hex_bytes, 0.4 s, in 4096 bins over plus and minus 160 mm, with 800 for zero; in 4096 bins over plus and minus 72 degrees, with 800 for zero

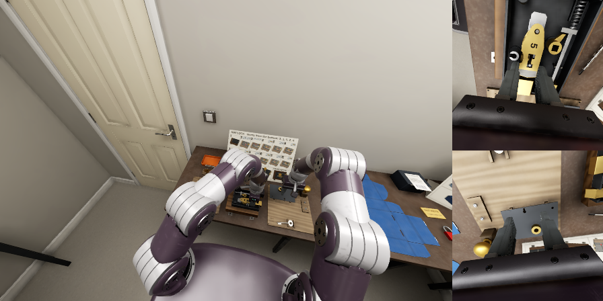R 327 728 411, 0 100 1, -98 0 20, 42. L 144 782 393, 0 100 0, 21 0 98, 29. Base. Camera 1749, 0 70 71, 100 0 0

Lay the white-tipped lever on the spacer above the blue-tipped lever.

8008008008008008008D28007FF861800800800C8F800800800
